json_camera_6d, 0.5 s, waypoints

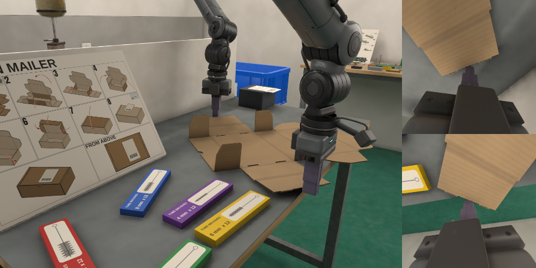R 225 109 663, -1 94 33, 61 -26 75, 0. L 54 -74 1163, -1 94 35, -96 -11 27, 0. Base. Camera 1099, 1 -94 -34
{"right": {"position": [0.225, 0.109, 0.663], "rotation": [-0.792, -0.209, 0.574, 0.611, -0.259, 0.748], "gripper": 0.000}, "left": {"position": [0.054, -0.074, 1.163], "rotation": [-0.295, 0.328, -0.898, -0.955, -0.113, 0.272], "gripper": 0.000}, "base": [0.000, 0.000, 0.000]}

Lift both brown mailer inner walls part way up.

{"right": {"position": [0.220, 0.054, 0.664], "rotation": [-0.793, -0.214, 0.571, 0.609, -0.264, 0.748], "gripper": 0.000}, "left": {"position": [0.061, -0.117, 1.127], "rotation": [-0.304, 0.316, -0.899, -0.953, -0.114, 0.282], "gripper": 0.000}, "base": [0.000, 0.000, 0.001]}
